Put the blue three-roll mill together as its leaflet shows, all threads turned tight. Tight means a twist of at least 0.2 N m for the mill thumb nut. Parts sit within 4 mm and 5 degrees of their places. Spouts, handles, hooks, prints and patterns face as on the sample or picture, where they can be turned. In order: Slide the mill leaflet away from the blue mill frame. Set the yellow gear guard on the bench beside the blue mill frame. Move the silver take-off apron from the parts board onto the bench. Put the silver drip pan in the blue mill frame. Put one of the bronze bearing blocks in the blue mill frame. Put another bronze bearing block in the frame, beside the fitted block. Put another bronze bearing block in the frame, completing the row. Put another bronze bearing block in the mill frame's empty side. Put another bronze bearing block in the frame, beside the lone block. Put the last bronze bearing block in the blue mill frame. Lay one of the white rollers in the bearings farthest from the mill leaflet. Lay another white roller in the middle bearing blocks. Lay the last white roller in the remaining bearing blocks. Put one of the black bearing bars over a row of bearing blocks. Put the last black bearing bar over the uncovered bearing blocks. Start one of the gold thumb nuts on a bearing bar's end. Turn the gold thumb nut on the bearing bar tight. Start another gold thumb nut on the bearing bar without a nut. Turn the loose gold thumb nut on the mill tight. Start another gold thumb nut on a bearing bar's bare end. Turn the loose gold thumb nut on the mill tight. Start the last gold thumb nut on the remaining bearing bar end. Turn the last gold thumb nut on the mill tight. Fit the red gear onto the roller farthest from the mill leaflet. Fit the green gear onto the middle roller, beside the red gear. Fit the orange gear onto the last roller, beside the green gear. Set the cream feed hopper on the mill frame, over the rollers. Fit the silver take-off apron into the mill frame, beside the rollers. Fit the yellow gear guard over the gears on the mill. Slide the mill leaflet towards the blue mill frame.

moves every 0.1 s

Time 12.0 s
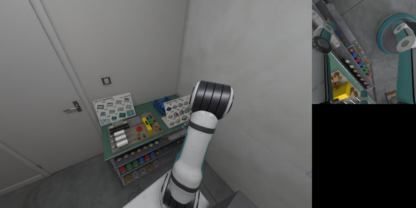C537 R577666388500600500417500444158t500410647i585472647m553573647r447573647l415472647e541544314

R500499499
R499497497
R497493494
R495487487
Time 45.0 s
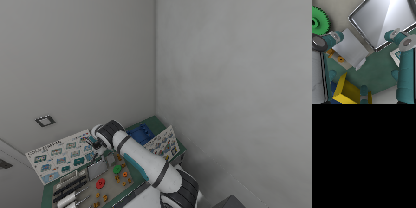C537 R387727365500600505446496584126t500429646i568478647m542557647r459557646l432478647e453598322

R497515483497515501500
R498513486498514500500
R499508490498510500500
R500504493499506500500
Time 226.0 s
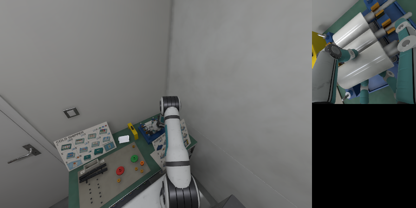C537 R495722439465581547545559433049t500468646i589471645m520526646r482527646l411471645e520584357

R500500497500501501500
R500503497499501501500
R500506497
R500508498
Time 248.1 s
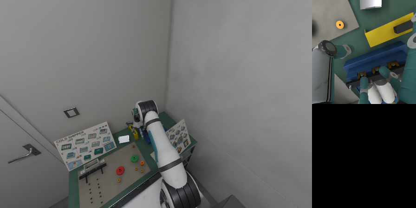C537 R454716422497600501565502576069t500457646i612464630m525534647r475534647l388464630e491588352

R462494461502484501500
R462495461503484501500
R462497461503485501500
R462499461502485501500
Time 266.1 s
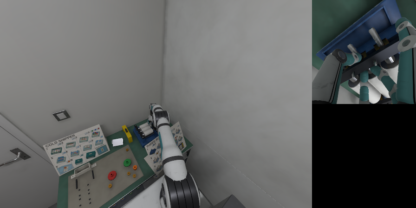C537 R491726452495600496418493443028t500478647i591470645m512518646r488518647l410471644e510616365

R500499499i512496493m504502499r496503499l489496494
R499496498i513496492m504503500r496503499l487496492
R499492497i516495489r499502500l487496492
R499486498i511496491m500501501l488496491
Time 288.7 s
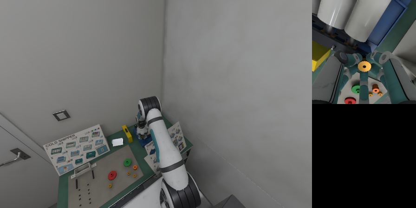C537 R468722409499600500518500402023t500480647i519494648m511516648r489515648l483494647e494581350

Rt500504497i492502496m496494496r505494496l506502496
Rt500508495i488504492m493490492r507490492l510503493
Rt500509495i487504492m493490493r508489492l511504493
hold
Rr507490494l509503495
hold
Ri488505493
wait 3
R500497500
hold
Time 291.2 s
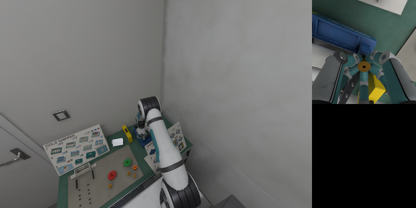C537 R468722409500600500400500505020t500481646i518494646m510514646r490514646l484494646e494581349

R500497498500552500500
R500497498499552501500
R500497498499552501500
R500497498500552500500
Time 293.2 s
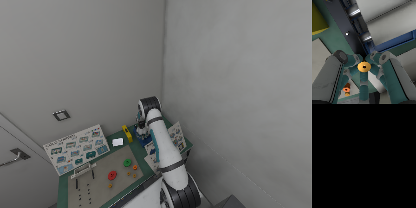C537 R468722409500600499565500424020t500482646i517495646m510515646r490514646l484495646e494581350

R500497499501519500500t500501500i499500500m499500500r500500501l501500500
Rt500499500i501500500m500501500r500501500l499500500
hold
Rt500499499i500500499m500500499r499500499l499500499
Ri500500499m500500499r499500499l499499499
Rt500495500i504498499m503503499r497504499l495498500
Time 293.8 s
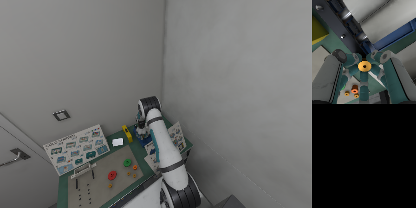C537 R468722409500600500558500418025t500480646i520494647m512517647r488516646l482495646e494580350

Ri506498500m504505500r496505500l494498501
Rt500496501i505498500m504504500l494498501
hold
Rm501500500
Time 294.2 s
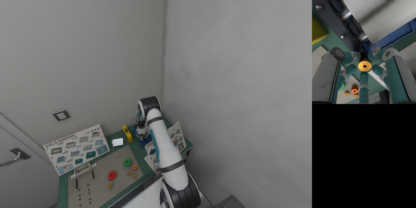C537 R468722409500600500558500419036t500475647i525492646m515521646r485521646l476492646e494580350

R501499500t500499500
R501498500500488500500
R501498499500467500500
R501499499500454500500
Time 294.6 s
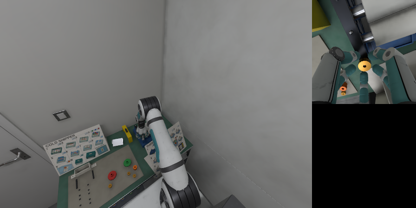C537 R468722409500600500581500442036t500474646i525492646m516521646r485521646l476492646e494580350

R501499499500450500500
R501499499500448500500
R500499499500448501500
R500499500500448501500
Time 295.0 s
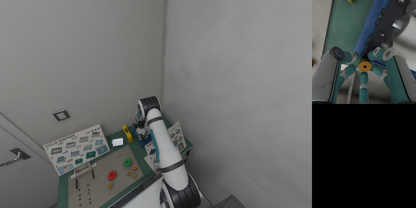C537 R468722409500600500600500507036t500474646i525492646m516521646r485521646l476492646e494580350

R501499500500448500500
R502499499500449500500
R501499499500449500500
R501499500501448501500
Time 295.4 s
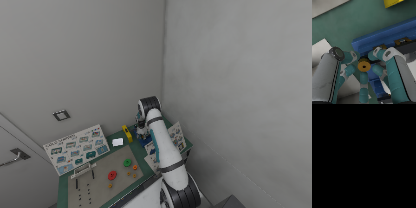C537 R468722409500600500557500582036t500474646i525492646m516521646r485521646l476492646e494580350

R501499500500448501500
R501499499500448500500
R500499499500448500500
R500499499500449500500
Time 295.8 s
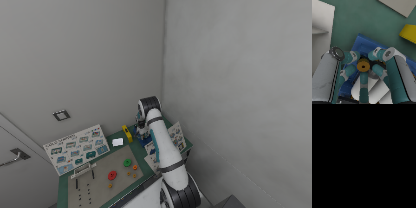C537 R468722409500600499481501598036t500474646i525492646m516521646r485521646l476492646e494580350

R501499500501449500500
R501499500501448500500
R501499499500448500500
R501499499500448500500
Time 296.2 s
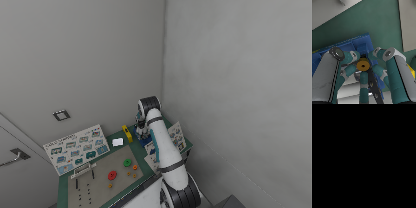C537 R468722409500600500416500555036t500474646i525492646m516521646r485521646l476492646e494580350

R501500499500449500500
R501499499500449500500
R501499499500448500500
R501499500500448500500
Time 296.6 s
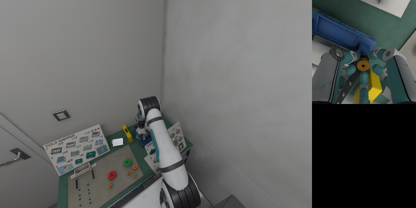C537 R468722409500600500402500479036t500474646i525492646m516521646r485521646l476492646e494580350

R501499500500449501500
R501499499500449501500
R501499499501448500500
R500499499501448500500
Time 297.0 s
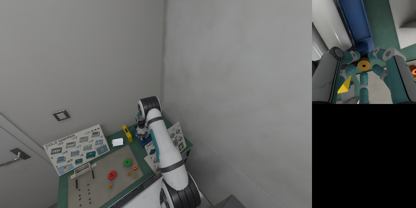C537 R468722409500600500447500415036t500474646i525492646m516521646r485521646l476492646e494580350

R500499499500448500500
R501500500500448500500
R501500500500454500500
R501500499500473500500
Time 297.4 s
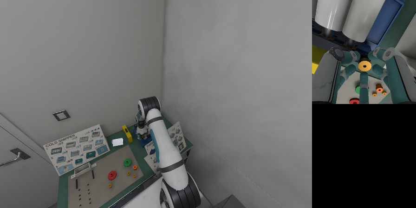C537 R468722409500600500515500401036t500474646i525492646m516521646r485521646l476492646e494581350

R501499499
R501499499500499501500
Rt500502500i499500500m499499500r501499500l502500500
Rt500505500i495502500m497496500r503496500l505502500
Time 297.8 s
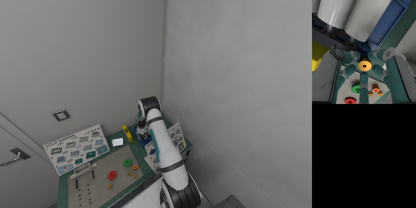C537 R468722409499600499518500402035t500475646i525492646m515520646r485521646l476492646e494581350

Rt500508500i492503500m495494500r505493500l508503500
Rt500505500i490503500l505502500
Rt500505500i495501500l505501500
Rt500501499i498500499m499499499r501499499l501500499
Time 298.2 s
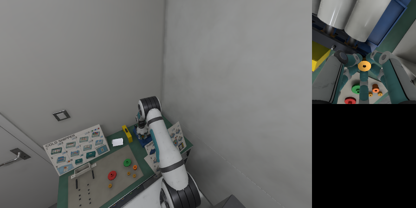C537 R468722409499600499518500402023t500481647i519494648m512517647r489515647l482494647e494581350

Rt500505497i492503495m495493496r504494496l508502496
Rt500509495i487504492m492489493r507490493l513504493
hold
Rt500508496r506492495l511504494
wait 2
R501498499500522500500l511503494
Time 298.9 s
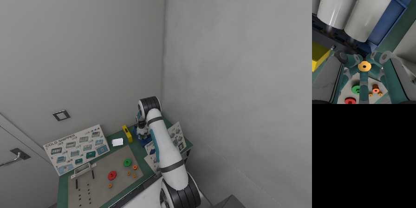C537 R468722409499600499518500402020t500482646i518494646m511516646r490514645l483495646e494581350

R501498499500544500500
R501498499500550499500i487504493m493489493l512503493
R501498499500551499500t500510495i485505491m491487491r507490493l514504492
R501499499500552500500t500511494i483506490m490485490r509488492l516505490
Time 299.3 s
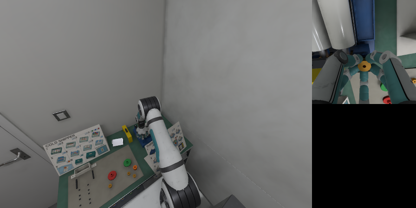C537 R468722409500600500449500414020t500482646i518494646m511515646r490514645l483495646e494581350

R501498499500552500500m490486490
R501498499500552500500r508489492
R500498498500552500500
R500498498500552500500
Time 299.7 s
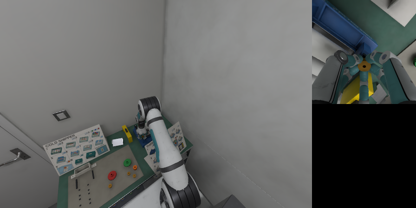C537 R468722409500600500403500477019t500482646i518494646m511515646r490513645l483495646e494581349

R500498498499552500500
R500498498499552500500
R500498498500551500500
R500498498500551500500
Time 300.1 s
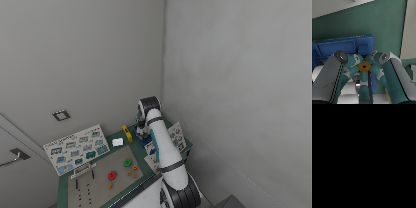C537 R468722409500600500415500553019t500482646i518494646m511515646r490513645l483495646e494581350

R499498498500552500500
R499498498500552500500
R499498498500552501500
R499498499500552501500
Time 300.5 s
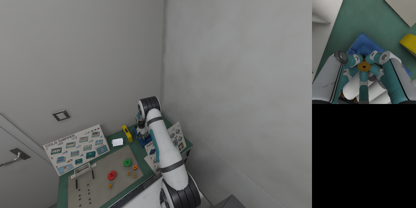C537 R468722409500600500479500598019t500483646i517495646m511515646r490513645l483495646e494581350

R499498499500552500500i484504491l517504490
R499498499500552500500
R499498499500551500500
R499498499500551500500
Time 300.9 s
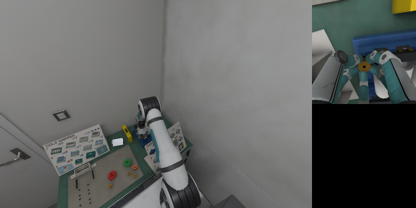C537 R468722409500600500555500583019t500483646i518495646m511515646r490514645l483495646e494581350

R499498499500552500500
R499498500500552500500
R499498500500552500500
R499498500501552500500
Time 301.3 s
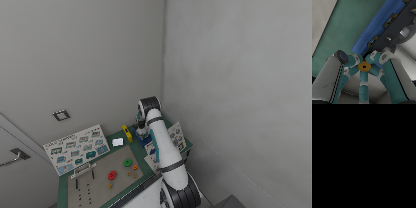C537 R468722409500600499598500519019t500483645i518495646m511515646r490514645l483495646e494581350

R499498500501552500500
R499498500500552500500
R500498500500551500500
R500498500501551500500i484504491m490486491r508490494l516504491
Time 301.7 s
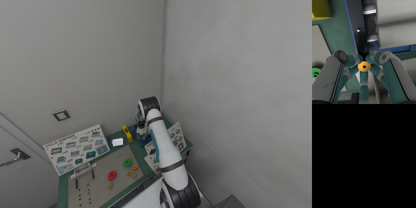C537 R468722409500600499582499443019t500483645i518495646m511515646r490514645l484495646e494581350

R500498500501538500500t500505497i492502496m495493496r504495497l508502496
R500498500500517501500t500499500i500501500m500500501r500500501l501500500
Ri501500500m500501500r499500500l499500500
R501498500500500500500r499500500
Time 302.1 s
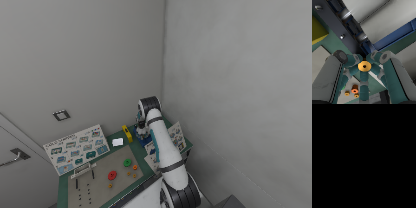C537 R468722409499600500558500418022t500481646i520494647m512517647r490515646l482495646e494581350

Rt500499500i500500499m500500499r499500499l499499499
R500499499t500498500i501499499m501500499r499501499l499499499
Rt500495500i505498500m503503499r497504499l495498500
R501499499t500495500i506498500m503504499r496505500
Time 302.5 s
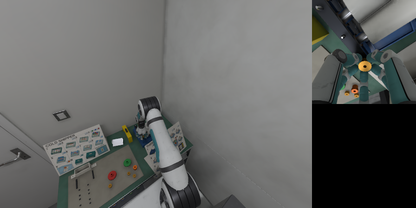C537 R468722409500600500558500419026t500479646i521494646m513518646r488516645l481494645e494581350

Rt500496500i504498500m503504500r497504501l495498501
Rt500497501m501502501
Rr499501501
Ri500500501
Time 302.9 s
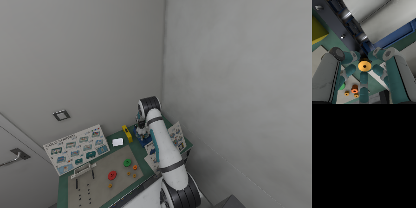C537 R468722409500600500558500419036t500474647i525492646m516521646r485520646l476492646e494581350

R501498499500486500500
R501498499500465500500
R501499500500453500500
R501499500500449500500
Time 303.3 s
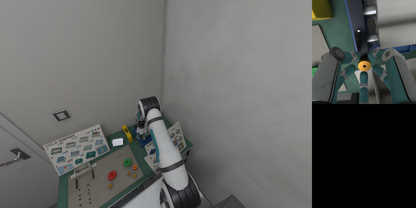C537 R468722409500600499592500461036t500474647i525492647m515521647r485521646l476492646e494581350

R500499499500448501500
R500499499500449501500
R501499499501449500500
R501499500501448500500
